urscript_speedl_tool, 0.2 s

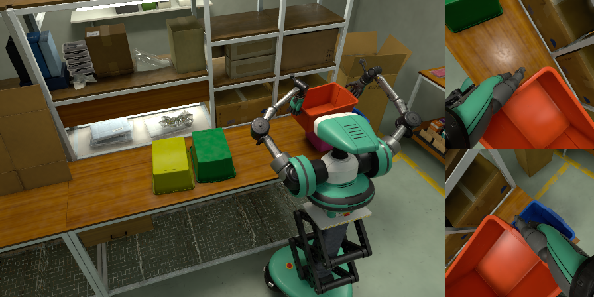R 693 1064 1717, -83 55 -5, 44 71 55, 0, tips 64 96 80, 23 80 105, 5 85 111, -13 78 106, -32 68 91. L 434 1070 1619, 65 59 49, 67 -74 0, 0, tips 64 -95 80, 23 -80 105, 5 -85 111, -13 -78 106, -31 -69 91. Base. Camera 1401, -2 65 76, 100 3 0

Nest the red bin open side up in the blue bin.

speedl(in_tool([-0.029, 0.136, -0.199, -0.03, 0.12, 0.06]), a=5) # right
rq_move(255) # right
set_thumb([0.000, 0.000, 0.000]) # right
set_index([0.000, 0.000, 0.000]) # right
set_middle([0.000, 0.000, 0.000]) # right
set_ring([0.000, 0.000, 0.000]) # right
set_little([0.000, 0.000, 0.000]) # right
speedl(in_tool([0.000, 0.149, 0.193, -0.01, -0.10, 0.09]), a=5) # left
rq_move(255) # left
set_thumb([0.000, 0.000, 0.000]) # left
set_index([0.000, 0.000, 0.000]) # left
set_middle([0.001, 0.005, -0.003]) # left
set_ring([0.000, 0.000, 0.000]) # left
set_little([0.000, 0.000, 0.000]) # left
set_base([0.000, 0.000, 0.00])
